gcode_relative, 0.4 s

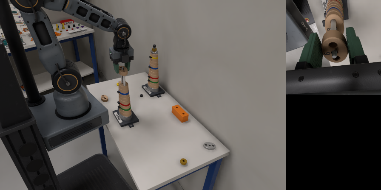R 304 -38 287, 3 13 -99, 98 -22 0, 41. Base. Camera -155 -781 723, 51 65 -56, 79 -62 0

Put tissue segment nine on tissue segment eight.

G91 G1 X-0.9 Y-2.1 Z-14.1 A15.7 B-3.8 C-0.5 S39.4
